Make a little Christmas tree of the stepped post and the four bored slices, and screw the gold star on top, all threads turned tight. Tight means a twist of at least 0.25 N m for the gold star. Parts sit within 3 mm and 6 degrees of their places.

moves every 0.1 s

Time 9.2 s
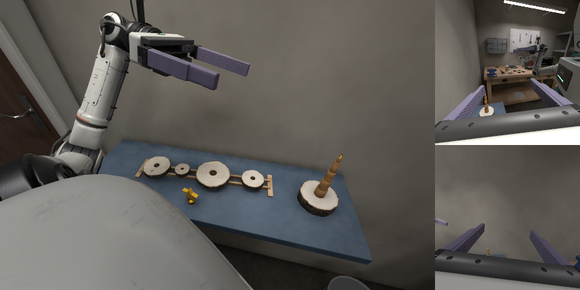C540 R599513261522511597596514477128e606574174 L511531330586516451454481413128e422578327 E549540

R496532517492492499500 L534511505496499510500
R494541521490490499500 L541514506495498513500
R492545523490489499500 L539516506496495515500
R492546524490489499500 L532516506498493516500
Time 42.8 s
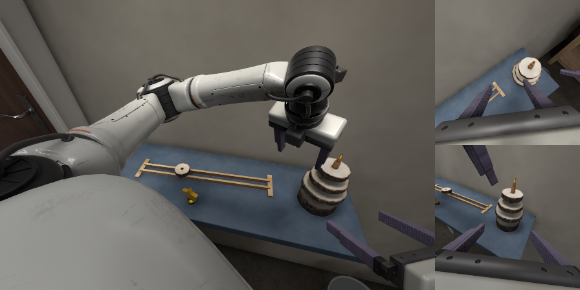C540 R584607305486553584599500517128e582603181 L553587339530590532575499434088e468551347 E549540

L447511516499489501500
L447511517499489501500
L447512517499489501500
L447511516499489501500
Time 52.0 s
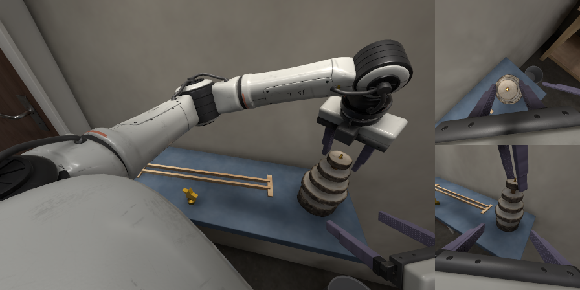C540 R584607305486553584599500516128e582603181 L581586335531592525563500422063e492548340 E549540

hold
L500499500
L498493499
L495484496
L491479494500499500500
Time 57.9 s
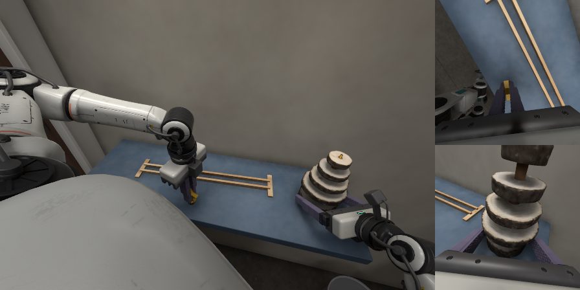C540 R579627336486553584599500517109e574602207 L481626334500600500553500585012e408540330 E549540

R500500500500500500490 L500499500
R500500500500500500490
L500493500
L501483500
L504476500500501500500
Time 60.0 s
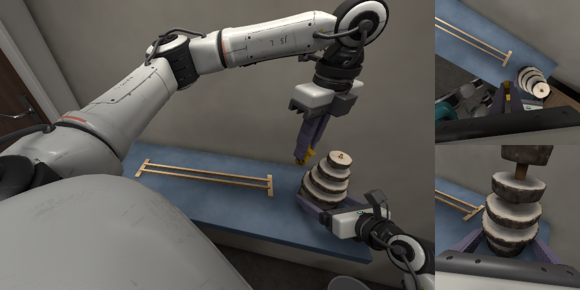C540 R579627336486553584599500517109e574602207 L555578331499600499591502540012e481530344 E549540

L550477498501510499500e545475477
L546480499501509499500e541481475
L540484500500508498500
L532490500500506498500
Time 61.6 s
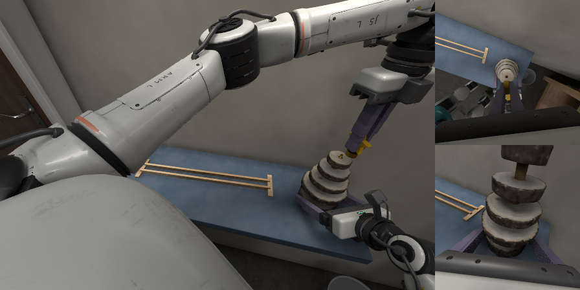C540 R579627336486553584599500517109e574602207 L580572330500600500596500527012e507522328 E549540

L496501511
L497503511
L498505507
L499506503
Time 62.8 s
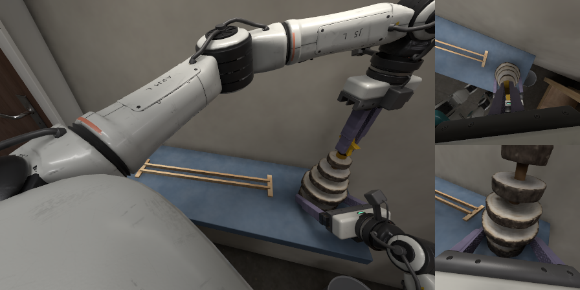C540 R579627336486553584599500517109e574602207 L579577334500600500597500524012e505524330 E549540

L500501500500530500500
L500501500500542500500
L500501500500549500500
L500501500500552500500
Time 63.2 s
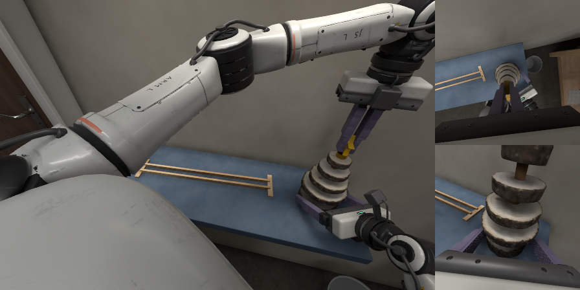C540 R579627336486553584599499517109e574602207 L579577334500600500591500460012e506525330 E549540

L499501500500554500500
L499501500500554500500
L499501500500554500500
L499501501500554500500
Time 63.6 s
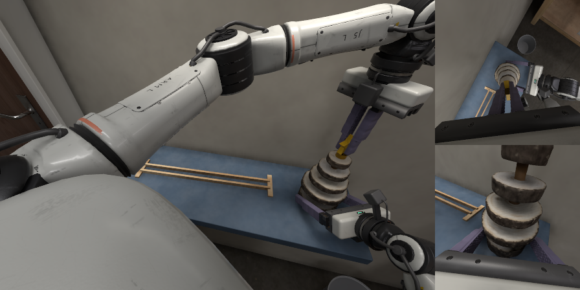C540 R579627337486553584599499517109e574602207 L579577334500600500533500406012e506525330 E549540

L499501501500554500500
L499502501500553500500
L499502501501553500500
L499502501501554501500
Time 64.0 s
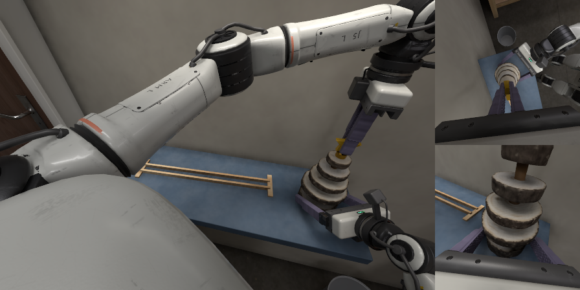C540 R579627337486553584599499517109e574602207 L579577333500600500454500411012e505526330 E549540

L500502502500554501500
L499501502500553500500
L499501502501553500500
L499502502501554500500
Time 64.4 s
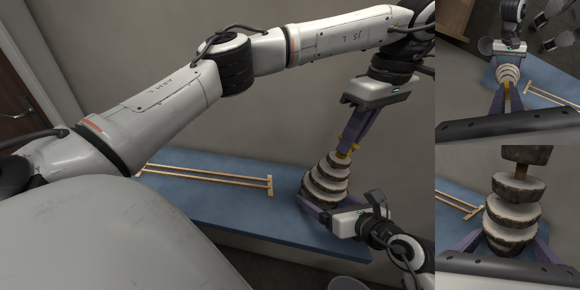C540 R579627337486553583599499517109e574602207 L579577333500600500404500473012e506526330 E549540

L500502502501554500500
L500501502501553500500
L500501503500553500500
L500501503500554500500
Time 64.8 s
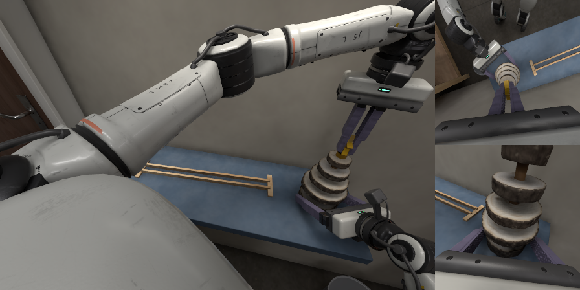C540 R579627337486553583599500517109e574602207 L579577334500600499414500551012e506527330 E549540

L500502502501554500500
L501502501501554499500
L501502502501550499500
L501501502500531500500
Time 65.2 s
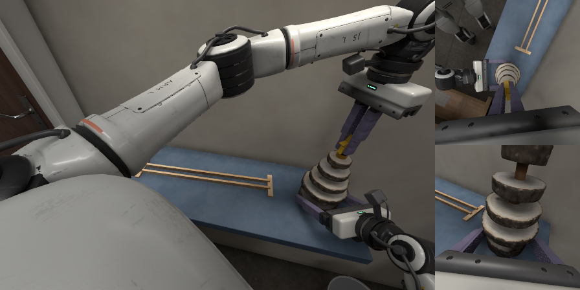C540 R579627337486553584599500517109e574602207 L579577334500600500473500596012e506527330 E549540

hold
hold
hold
L501502501501499499540
L501502501501496499540
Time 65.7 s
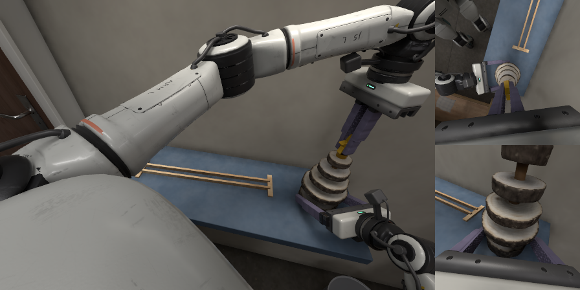C540 R579627337486553584599500517109e574602207 L579577334500600500476500597012e506527330 E549540

L501502502500487500540
L501501502500476500540
L501500500500463500532
L500499500500452500500
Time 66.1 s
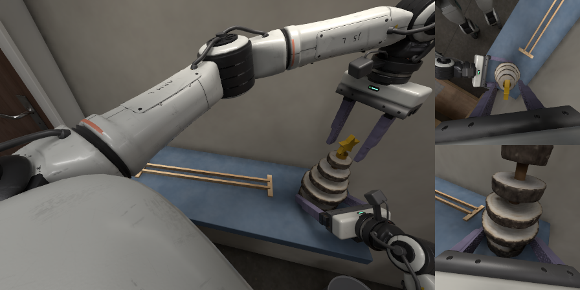C540 R579627336486553584599500517109e574602207 L579578334500600500444500583062e506527330 E549540

L500500500500448500500
L500500500500447500500
L500500500500447500500
L500500500500447500500
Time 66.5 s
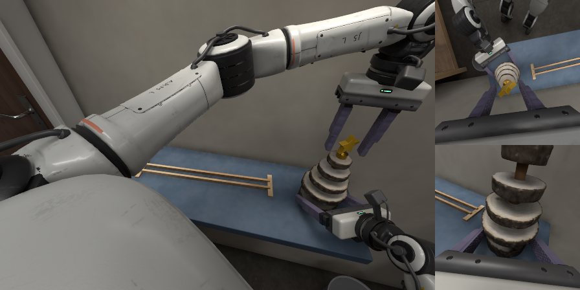C540 R579627336486553584599500517109e574602207 L579578334500600500402500518062e506527330 E549540

L500500500500447500500
L500500500500447500500
L500500500500448500500
L500500500500448500500
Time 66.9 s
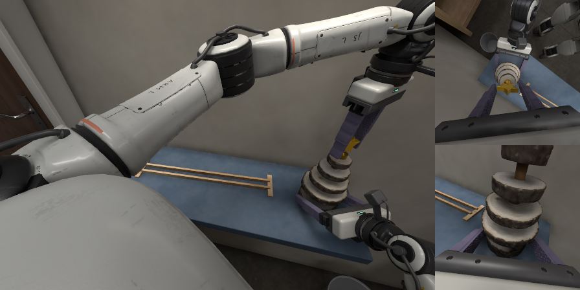C540 R579627336486553584599500517109e574602207 L579578334500600500419500442062e506527330 E549540

L500500500500447500500
L500500500500447500500
L500500500500447500500
L500500500500447500500
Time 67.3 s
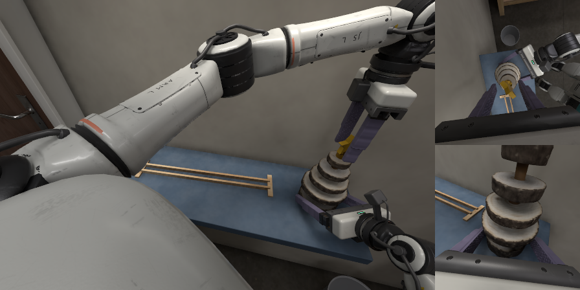C540 R579627336486553584599500517109e574602207 L579578334500600500486500401062e506526330 E549540

L500500500500448500500
L500500500500448500500
L500500500500447500500
L500500500500447500500
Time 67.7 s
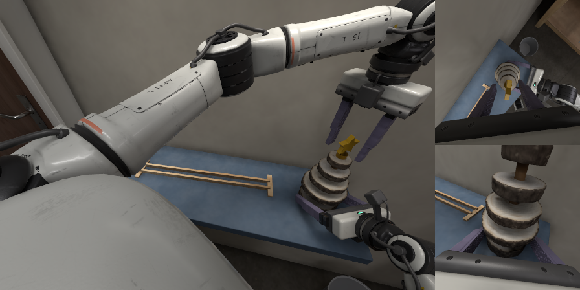C540 R579627336486553584599500517109e574602207 L579578334500600500561500421062e506526330 E549540

L500500500500447500500
L500500500500447500500
L500500500500447500500
L500500500500448500500
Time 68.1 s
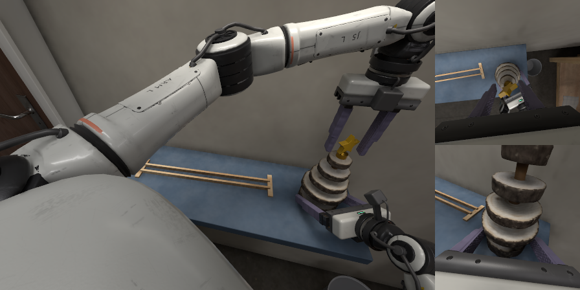C540 R579627336486553584599500517109e574602207 L579578334500600500599500490062e505526330 E549540

L500499500500448500500
L500499500500447500500
L500500500500447500500e501494499
L500501500500447500500
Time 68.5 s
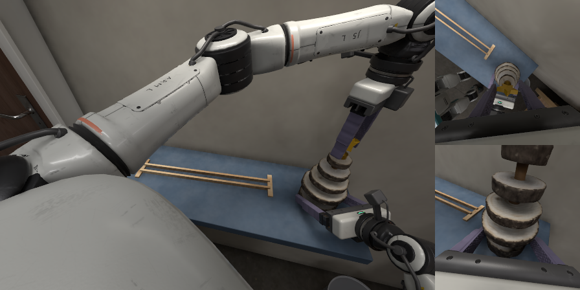C540 R579627336486553584599500517109e574602207 L579578334500600500577500564062e505525330 E549540

L500500500499447500500
L500500500499451500500
L500500500500470500500
L500500499500490500500
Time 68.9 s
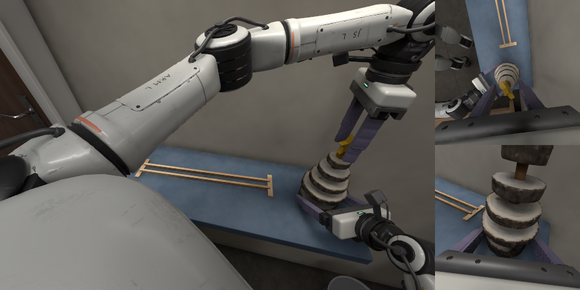C540 R579627336486553584599500517109e574602207 L579578334500600500521500598062e505524330 E549540

hold
hold
L500500500500501500460
L500500500500501500460
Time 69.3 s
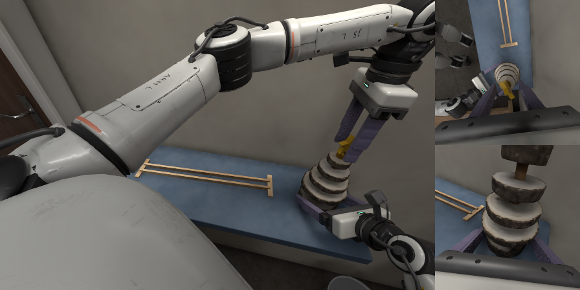C540 R579627336486553584599500517109e574602207 L579578334500600500521500598062e505524330 E549540

L500500500500504500460
L500500500500508500500
L500500500500516500460
L500500501500525500476
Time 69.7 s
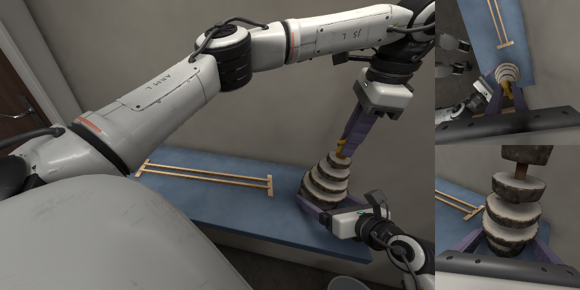C540 R579627337486553584599500517109e574602207 L579578334500600500538500592022e505524330 E549540

L500500501500536500500
L500500500501546500500
L500500500501552500500
L500500500500553500500
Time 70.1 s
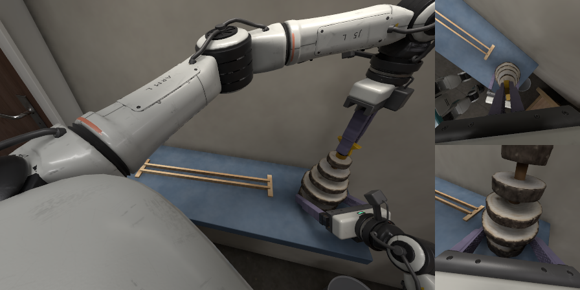C540 R579627337486553584599500517109e574602207 L579578334500600500589500546012e505524330 E549540

L500500501500552500500
L500500500500552500500
L500500500500553500500
L500500500500553500500
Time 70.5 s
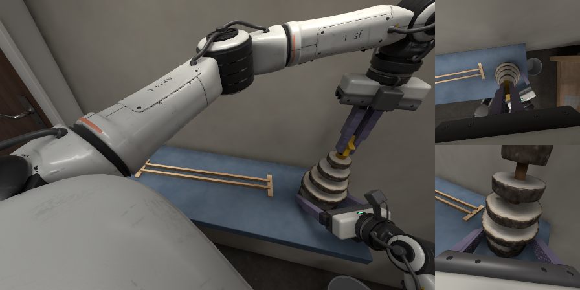C540 R579627336486553584599500517109e574602207 L579578334500600500595500468012e506525330 E549540

L500500500500552500500
L500500500500552500500
L499500501500553500500
L499500501500553500500
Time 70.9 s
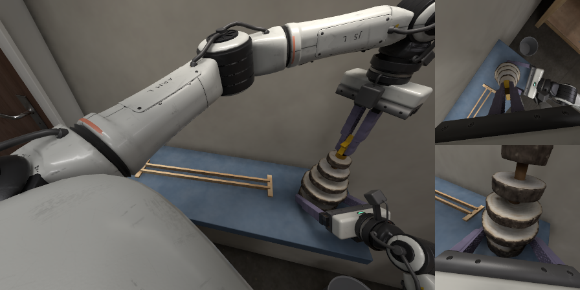C540 R579627337486553584599499517109e574602207 L579578334500600500543500410012e506526330 E549540

L499500501500552500500
L500500500500552500500
L500500500501552500500
L500500500501553500500
